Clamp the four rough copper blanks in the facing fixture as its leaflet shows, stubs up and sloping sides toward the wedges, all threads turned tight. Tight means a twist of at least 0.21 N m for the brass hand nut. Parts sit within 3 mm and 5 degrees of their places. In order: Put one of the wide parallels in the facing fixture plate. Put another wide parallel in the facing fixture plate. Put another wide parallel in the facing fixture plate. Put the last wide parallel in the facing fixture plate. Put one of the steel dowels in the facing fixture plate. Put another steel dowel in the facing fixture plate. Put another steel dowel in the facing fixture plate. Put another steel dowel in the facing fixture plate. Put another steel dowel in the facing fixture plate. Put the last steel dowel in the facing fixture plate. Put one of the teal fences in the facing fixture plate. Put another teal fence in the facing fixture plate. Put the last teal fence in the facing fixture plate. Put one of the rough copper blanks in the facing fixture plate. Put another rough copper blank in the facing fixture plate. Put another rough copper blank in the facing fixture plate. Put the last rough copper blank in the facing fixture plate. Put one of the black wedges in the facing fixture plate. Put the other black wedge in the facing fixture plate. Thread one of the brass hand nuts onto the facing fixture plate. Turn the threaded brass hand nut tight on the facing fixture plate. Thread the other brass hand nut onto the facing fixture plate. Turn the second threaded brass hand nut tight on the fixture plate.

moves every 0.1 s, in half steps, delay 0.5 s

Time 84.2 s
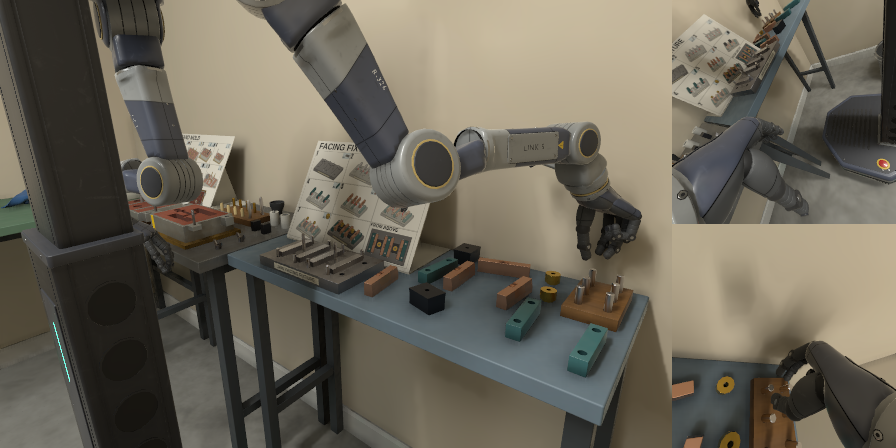C517 R619574429500600500596500529025t515527624i524567626m507567626r490540566l479539559e524524385 L381592474500600500400500499096t515512623i521394624m504394625r487393622l472396602e419535444

hold
R496508500
R496520500
R496530500
R498532500
R498526500
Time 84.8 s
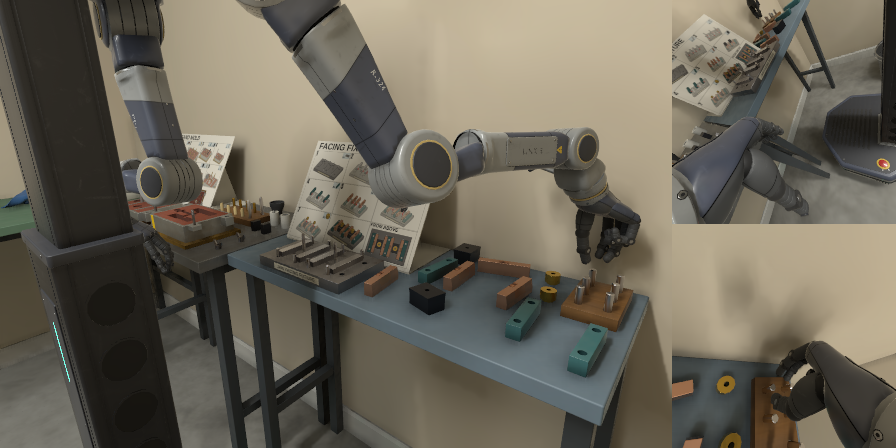C517 R618575429500600500596500529025t515527624i524567626m507567626r490540566l479539559e524524385 L381592474500600500400500499096t515512623i521394624m504394625r487393622l472396602e419535444

R498514498
R498504498
hold
hold
Rt500504501i500494500m500494500
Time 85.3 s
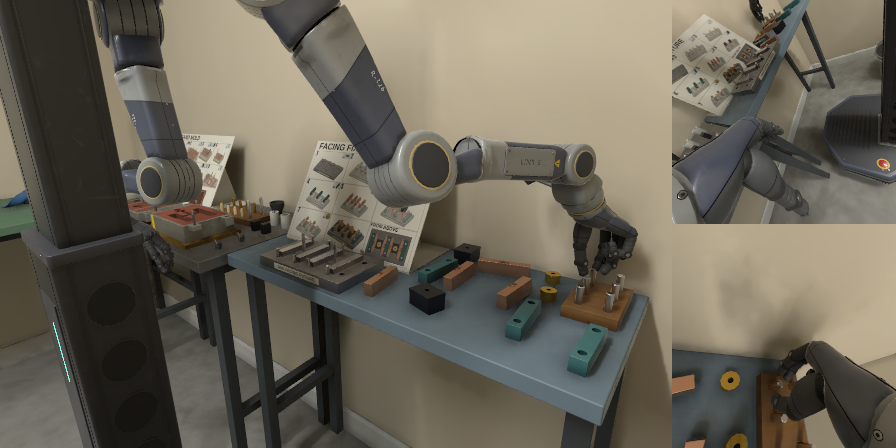C517 R618582429500600500596500529025t515527624i524567626m507567626r490540566l479539559e524525386 L381592474500600500400500499096t515512623i521394624m504394625r487393622l472396602e419535444

hold
Rt500505500i500494500m500494500
Rt500506500i500494500m500494500
Rt500506500i500494500m500494500
Rt500505500i500494500m500494500
Rt500506499i500493499m500494499
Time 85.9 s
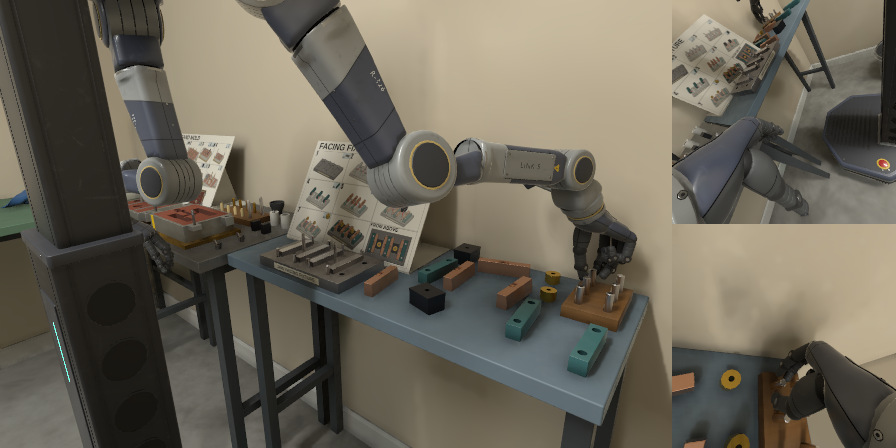C517 R618584429500600500596500529021t515528625i524564626m507564626r490540566l479539559e524525386 L381592474500600500400500499096t515512623i521394624m504394625r487393622l472396602e419535444

Rt500504499i499498499m500498499
Rt501508497i499497498m499497497r500500499l500501499
Rt501511496i498497498m499496497r500500497l501500497
Rt501510497
Ri499495499r500500497l501500497
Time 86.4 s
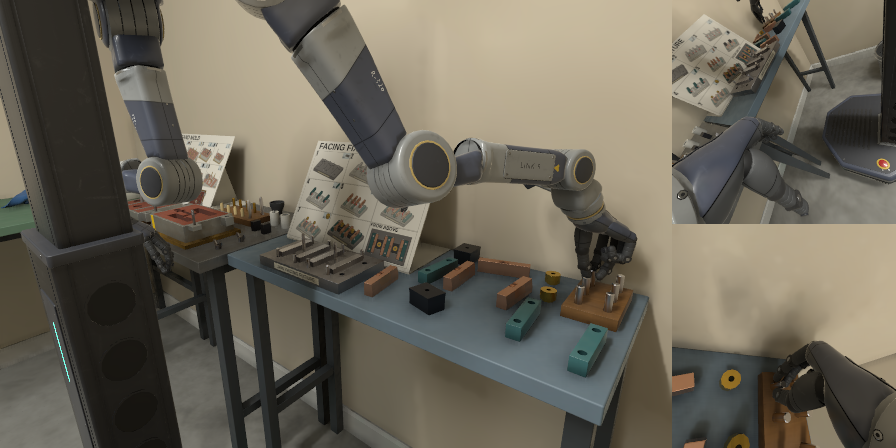C517 R618584429500600500596500529006t515535625i524556626m507556626r490540566l479539559e524525386 L381592474500600500400500499096t515512623i521394624m504394625r487393622l472396602e419535444

Rt500508498r500500497
Ri499494498l500500498
Rr500500497l500500498
R498492500
R496482500r500501497l500501498
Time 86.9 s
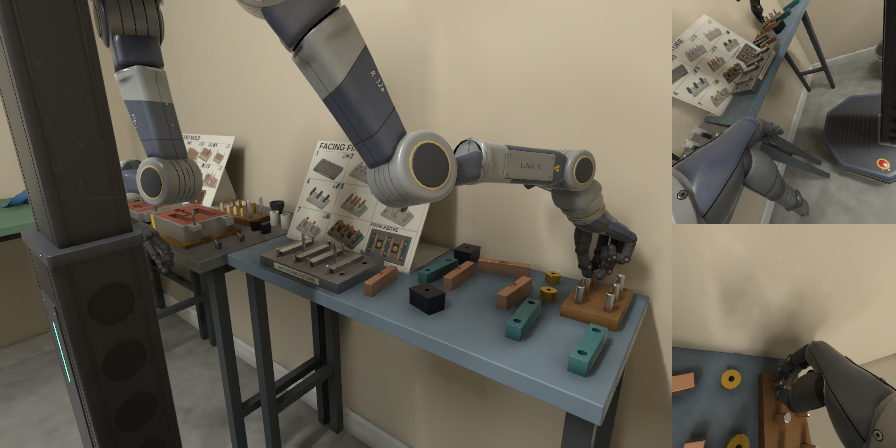C517 R618584429500600500596500529003t515537624i524556625m506555625r490540563l479539557e524525386 L381592474500600500400500499096t515512623i521394624m504394625r487393622l472396602e419535444

R496468500
R498456500
R494442502t501509497r500501498l500501499
R486430503500498500500
R463432510500496500500
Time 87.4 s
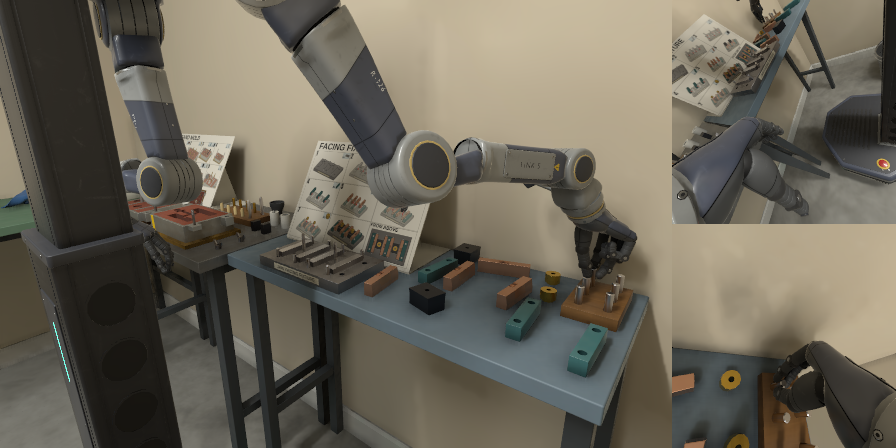C517 R618583429500600500596500529003t515537624i524554625m506555625r490540559l479539554e524525386 L381592474500600500400500499096t515512623i521394624m504394625r487393622l472396602e419535444

R437442521498494502500r500502499l500501499
R416460527498492502500
R404482531500492500500
R400496533500494500500e438528495
R400500535500494502500
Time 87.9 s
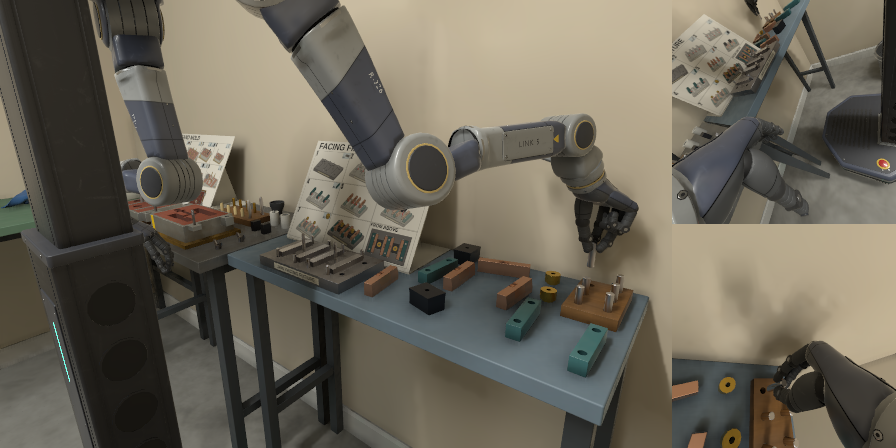C517 R616568430501600500595499530003t515537624i524555625m506555625r490542556l478541552e523525385 L381592474500600500400500499096t515512623i521394624m504394625r487393622l472396602e419535444

R402500533500494502500
R400500533500492502500
R400500533500492500500
R402500533500494500500
R402498531500494502500
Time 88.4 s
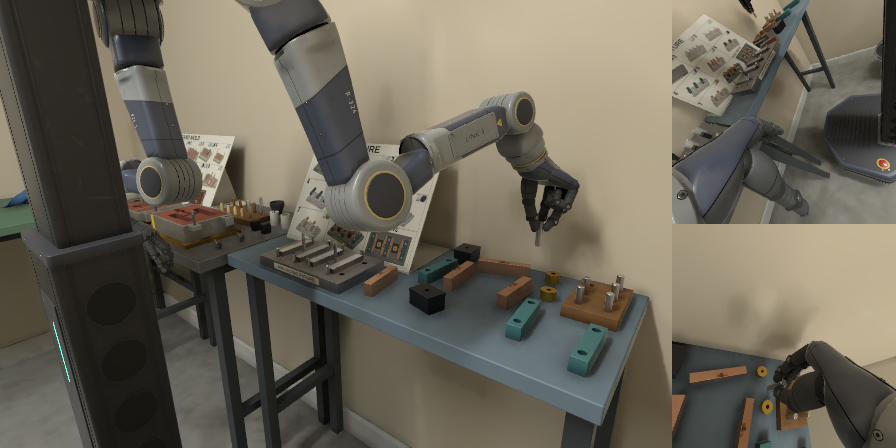C517 R592561438501600500593499536003t515537624i524555625m506555625r490543556l478542551e509532383 L381592474500600500400500499096t515512623i521394624m504394625r487393622l472396602e419535444

R402498533500492502500
R402500531500494500500
R402500531500494500500
R402500531500494500500
R402500531500494500500
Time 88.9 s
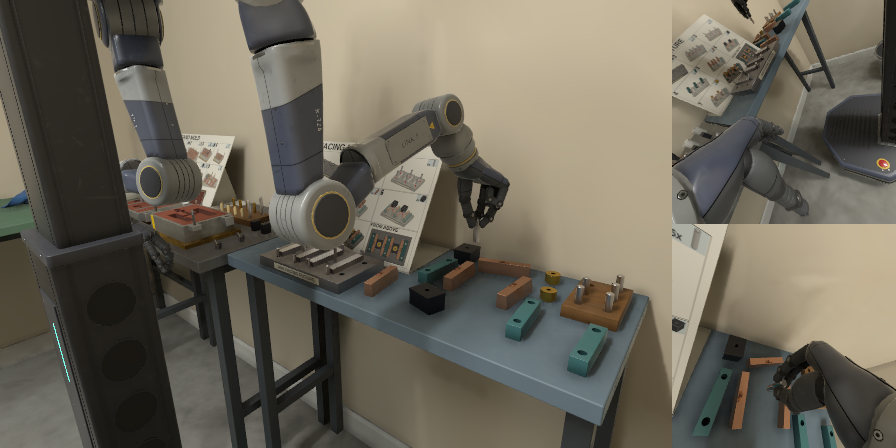C517 R565561447500600500591500542003t515537624i524555625m506555625r490543556l478542551e491537384 L381592474500600500400500499096t515512623i521394624m504394625r487393622l472396602e419535444

R404500531500494502500
R404502531500492502500
R410520529500492500500e469494486
R420544526500494500500e461492486
R443556517500496502500e465492488
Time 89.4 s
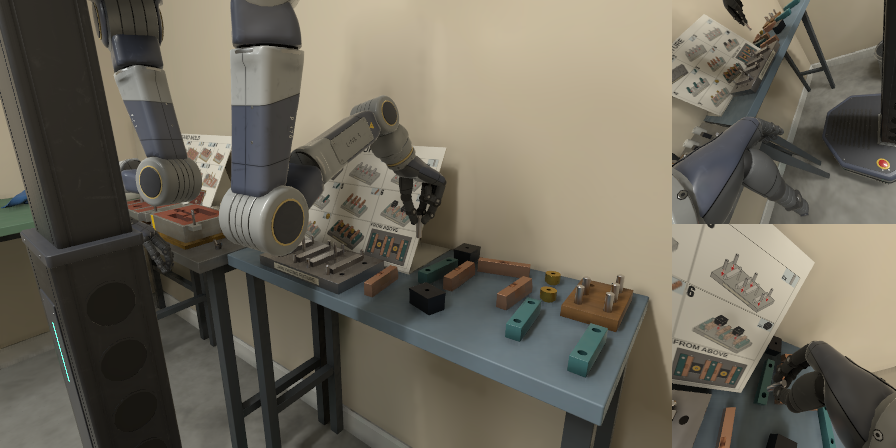C517 R538561456501600500588499547003t515537624i524555625m506555625r490543556l478542551e475538382 L380592474500600500400500499096t515512623i521394624m504394625r487393622l472396602e419535444

R472554506e474494491
R492544502t500508497m500497499e484496493
R498528500e490498495
R500514498e494500498
Re498500498
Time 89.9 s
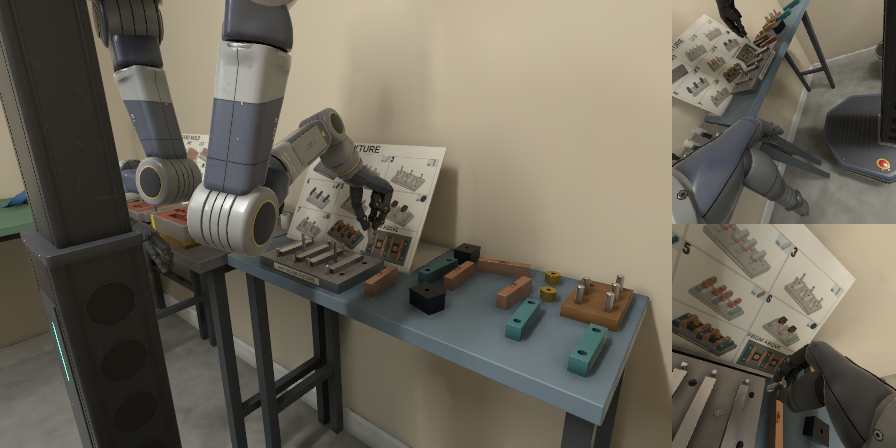C517 R514568464500600500585500552003t515537624i524555625m506555625r490543556l478542551e466536379 L380592474500600500400500499096t515512623i521394624m504394625r487393622l472396602e419535444

R500500498
hold
hold
hold
hold
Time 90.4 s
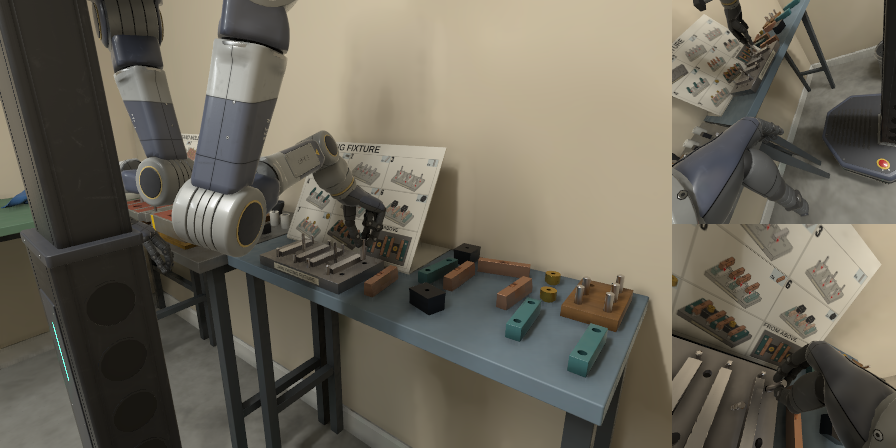C517 R512577465500600500585500553003t515537624i524555625m506555625r490543556l478542551e462535377 L380592474500600500400500499096t515512623i521394624m504394625r487393622l472396602e419535444

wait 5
R502500498
hold
hold
hold
R498504500502500494500t501508498i498494498m500496499
R498510500505498490500
R498510498
hold
R500504498
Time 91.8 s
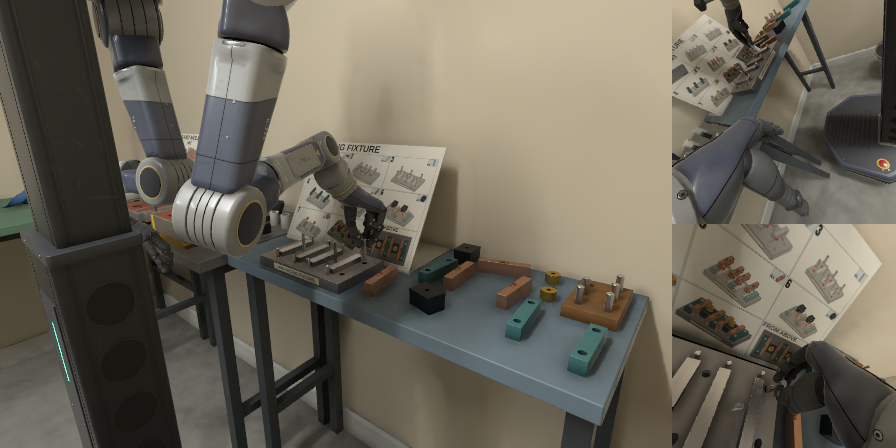C517 R512577465500600500585500553003t514537624i524554625m506555625r490543556l478542551e462535377 L380592474500600500400500499096t515512623i521394624m504394625r487393622l472396602e419535444

R500506498
R500506498
R500506498
hold
hold
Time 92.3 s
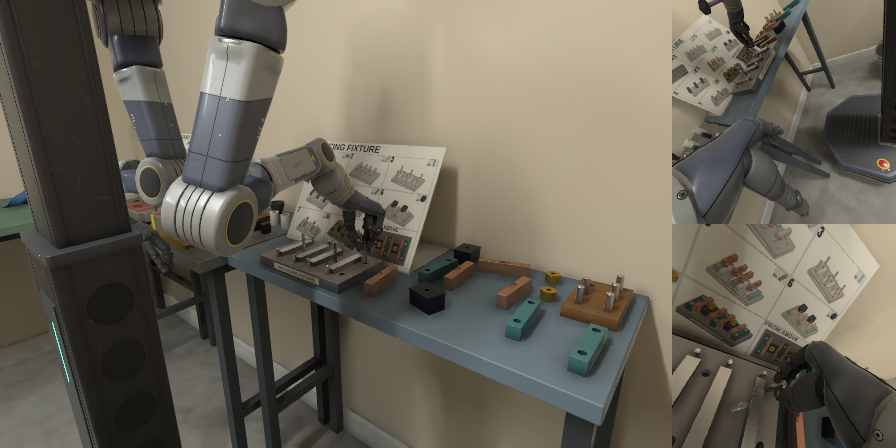C517 R512579465504600502584496554003t514537624i524554625m506555626r490543556l478542551e460534376 L380592474500600500400500499096t515512623i521394624m504394625r487393622l472396602e419535444

hold
R498504500
R498510500
R500512498
R500512498
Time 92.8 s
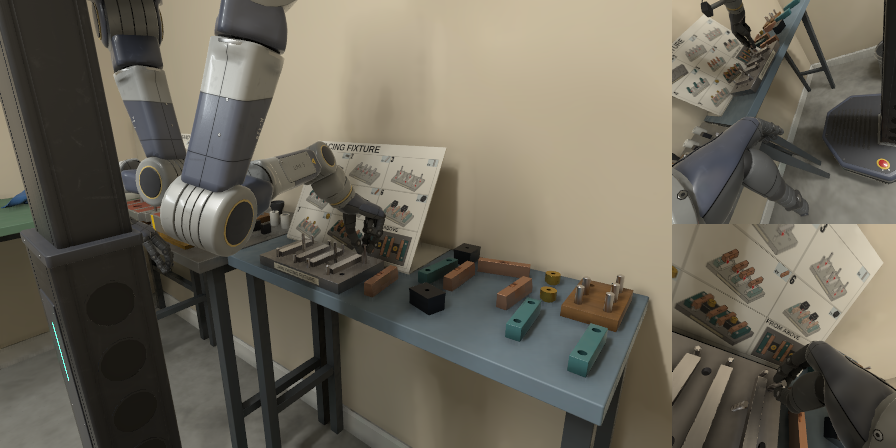C517 R512580465504600502584496554003t514537624i524554625m506555626r490543556l478542551e460534376 L380592474500600500400500499096t515512623i521394624m504394625r487393622l472396602e419535444

R500510498
R500506498
hold
hold
hold
Rt501504499i499497499m500498499
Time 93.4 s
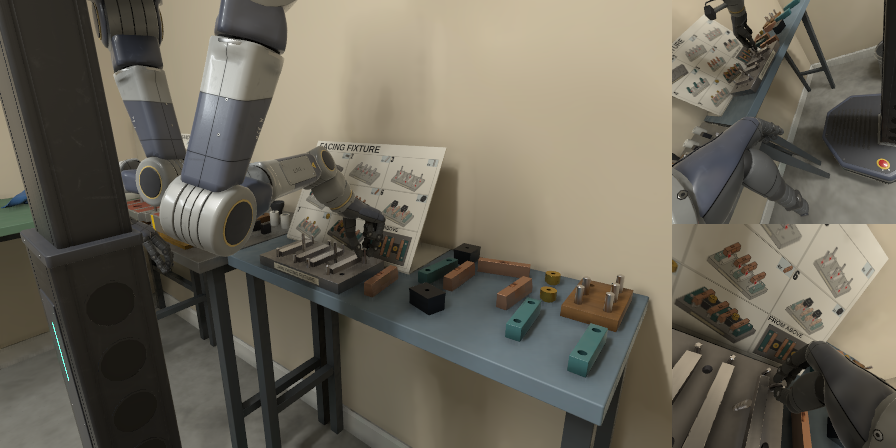C517 R512583465504600502584496554003t514537624i524554625m506555626r490543556l478542551e459534376 L380592474500600500400500499096t515512623i521394624m504394625r487393622l472396602e419535444

Rt500499500i500499500m500499500
Rt500498500i500502500m500502500
Rt500497500i500503500m500503500
Rt500497500i500504500m500505500
Rt500493500i501510500m500509500r500499502l500499501
Rt500495500i500509500m500508500r500496504l501497503
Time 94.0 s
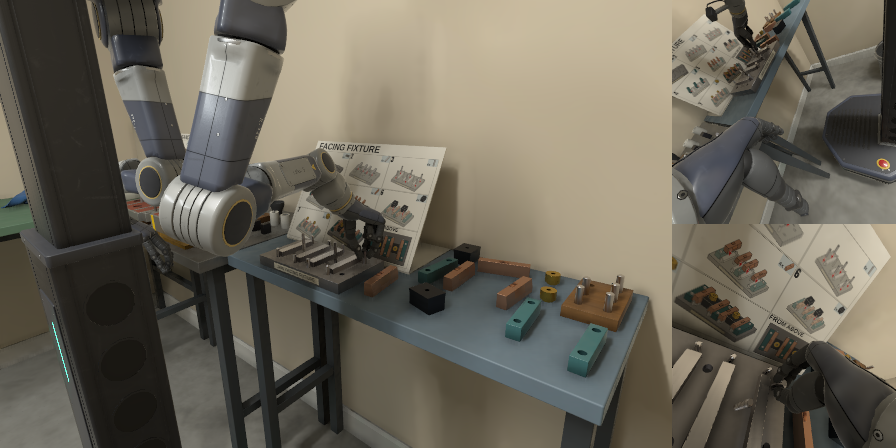C517 R512583465504600502584496554003t515537624i524554625m506555626r490543556l478542551e459534376 L380592474500600500400500499096t515512623i521394624m504394625r487393622l472396602e419535444

Ri500506500r500499505l500499504
Rr500499503l501499503
Rr500501505l501500505
hold
Rt501500500l500500504
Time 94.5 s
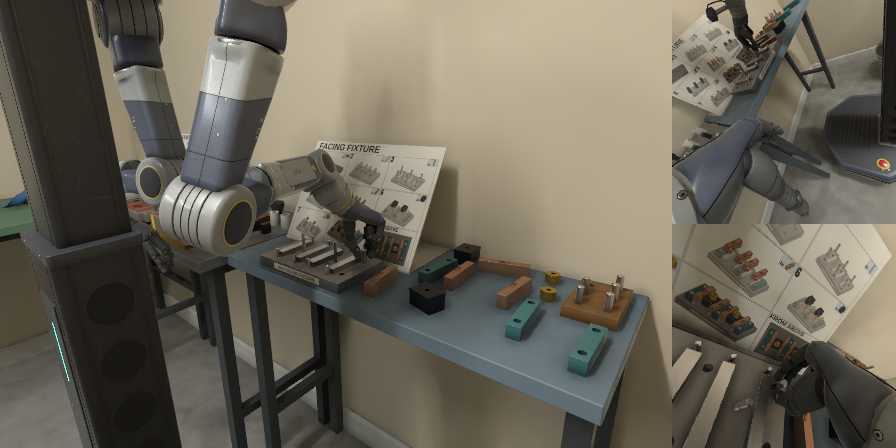C517 R512584465504600502584496554014t514532625i524560626m506561626r490543556l478542551e459534376 L380592474500600500400500499096t515512623i521394624m504394625r487393622l472396602e419535444

R500488500r500500502
R500470498
R510454493500502500500r500499501
R529444486500504500500
R553448477500506500500r500499501
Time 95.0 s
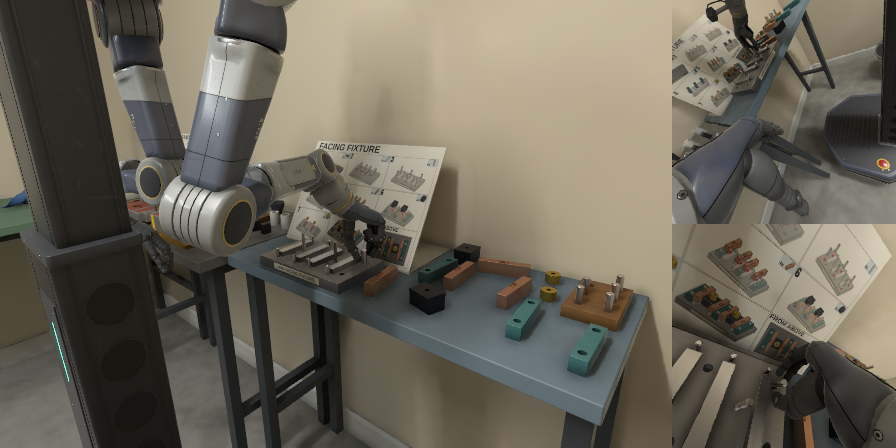C517 R512584465504600502584496554022t514528624i524566626m506566626r490541563l479539558e459534376 L380592474500600500400500499096t515512623i521394624m504394625r487393622l472396602e419535444

R574466466498506502500
R586484461498506502500
R590494459500508500500
R590500459500508500500
R590500459500506502500
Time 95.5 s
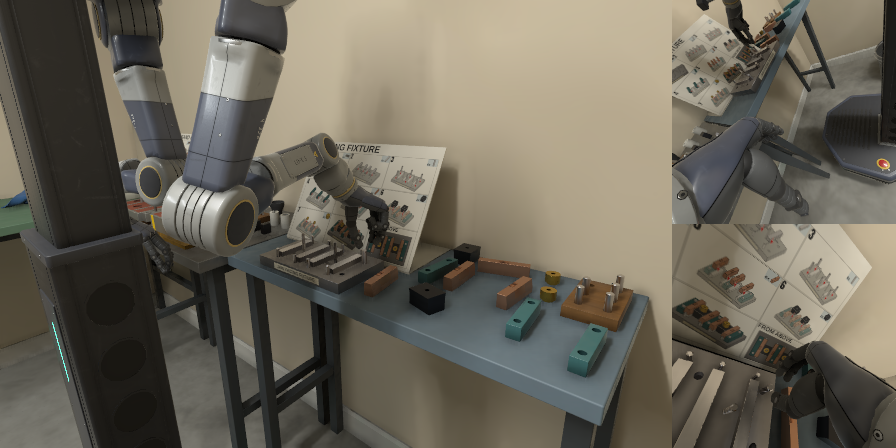C517 R515575463504600502585496552022t515528624i524566626m506566626r490541566l478539559e460534376 L380592474500600500400500499096t515512623i521394624m504394625r487393622l472396602e419535444

R590498459500506500500
R588500459500508500500
R588500459500508500500
R590498457500506500500
R589498457500506500500
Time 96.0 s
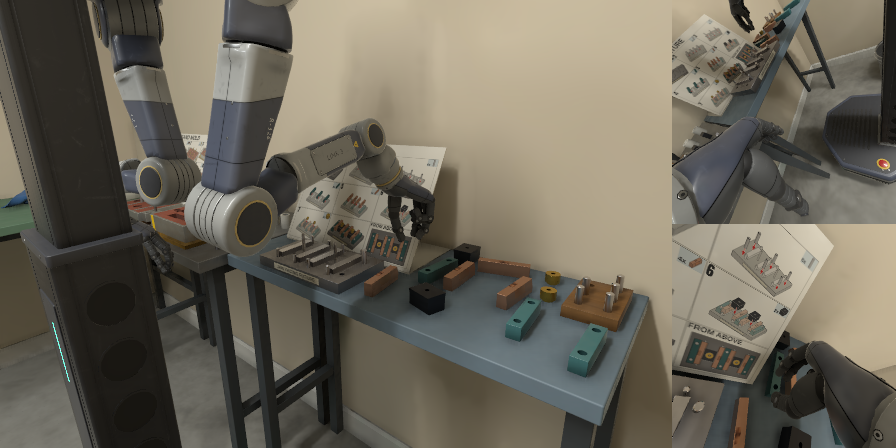C517 R538570453503600501588497546022t515528624i524566626m506566626r490540566l478539560e466536380 L380592474500600500400500499096t515512623i521394624m504394625r487393622l472396602e419535444

R588498459500508500500
R588498459500508500500
R588498459500506500500e568492496
R588498459500506500500
R588498459500508500500
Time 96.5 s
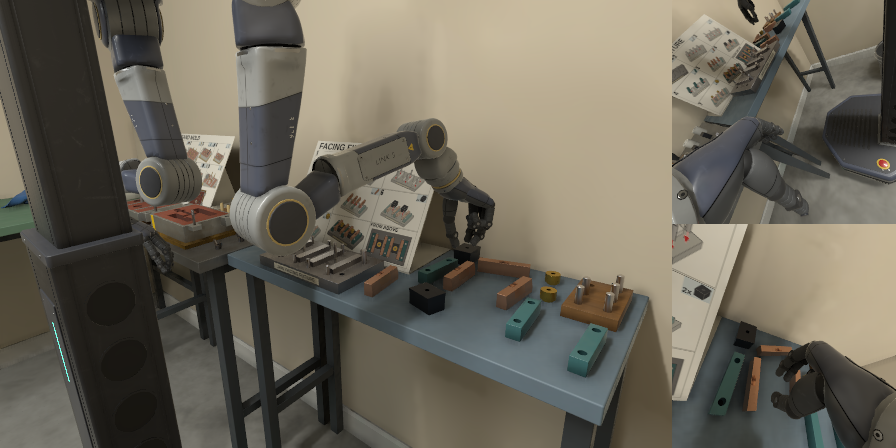C517 R564570442502600501591498541022t515528624i524566626m506566626r490540566l478539560e479538384 L380592474500600500400500499096t515512623i521394624m504394625r487393622l472396602e419535444

R586500461500508500500
R586500459500506500500
R574506464500506500500
R547516477
R523522489
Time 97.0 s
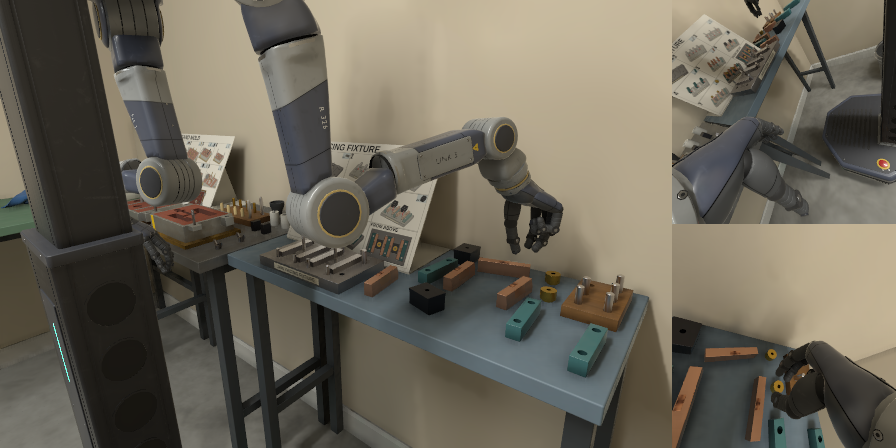C517 R589570431501600500594499535022t515528624i524566626m506566626r490540566l478539560e498536384 L381592474500600500400500499096t515512623i521394624m504394625r487393622l472396602e419535444

R506518494
R498510498
R496504500
hold
hold
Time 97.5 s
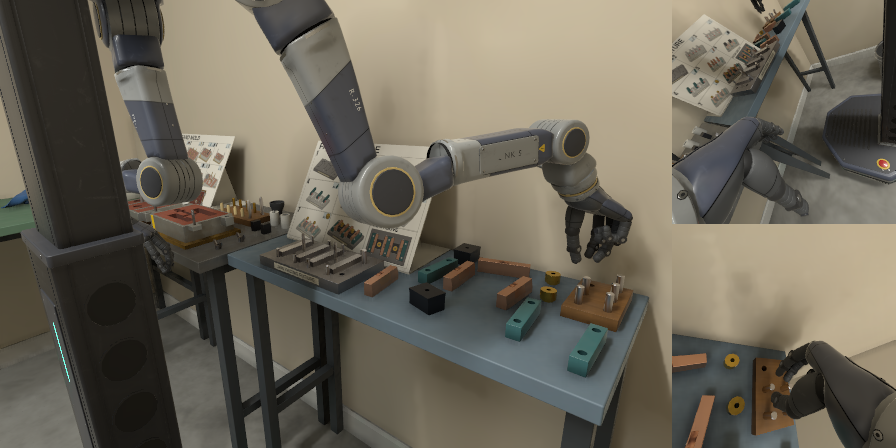C517 R610572422499600500595501530023t515528624i524566626m506566626r490540566l478539560e514530384 L381592474500600500400500499096t515512623i521394624m504394625r487393622l472396602e419535444

hold
hold
hold
hold
R496498500
hold
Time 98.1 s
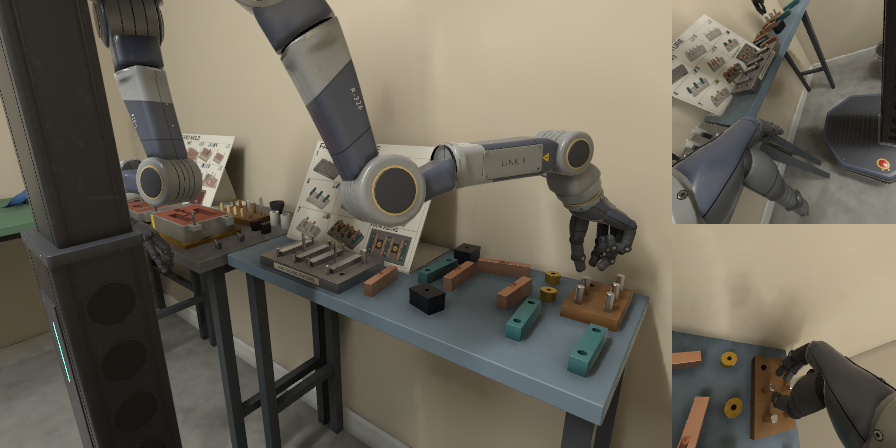C517 R611575421500600500595500530023t515528624i524566626m506566626r490540566l478539560e514530384 L381592474500600500400500499096t515512623i521394624m504394625r487393622l472396602e419535444

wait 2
R496508500
R494520500
R496530500
R498532500
R498526500
R498516500
hold
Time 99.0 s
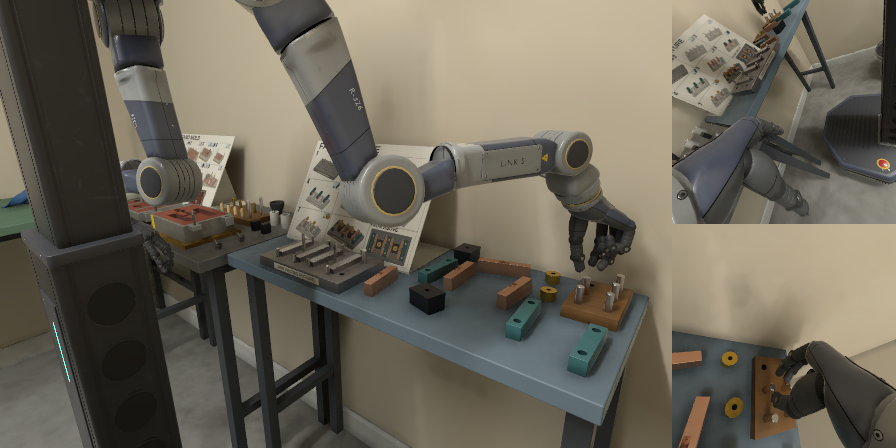C517 R611576421500600500595500530023t515528624i524566626m506566626r490540566l478539560e514531384 L381592474500600500400500499096t515512623i521394624m504394625r487393622l472396602e419535444

hold
hold
Rt500505500i500494500m500494500
hold
Rt500505500i500494500m500494500
